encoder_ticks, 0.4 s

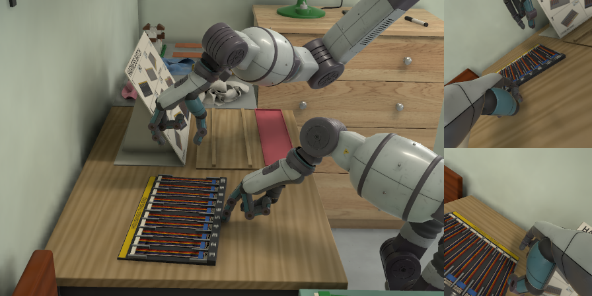R joints 46 20 -46 104 14 -88 47, 682 -10 132, -5 0 -100, 100 2 -5, 42, tips 22 15 148, 21 101 149, 9 54 92. L joints 7 31 -25 123 4 -72 36, 489 170 15, -1 1 -100, -100 3 1, 0, tips 44 -96 117, 41 -138 149, 7 -50 81. Torso joints 543. Base. Camera 594 1237 697, -1 -91 -42, -100 0 3
2576,2279,1524,3226,2208,1050,2583,42,22,15,148,21,101,149,9,54,92,2125,2398,1764,3452,2095,1227,2454,0,44,-96,117,41,-138,149,7,-50,81,543,0,0,2048

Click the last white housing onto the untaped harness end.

2578,2279,1524,3227,2208,1048,2582,42,21,15,148,21,101,149,9,54,92,2113,2417,1768,3501,2099,1197,2467,0,44,-96,117,40,-136,150,7,-50,80,542,0,0,2048
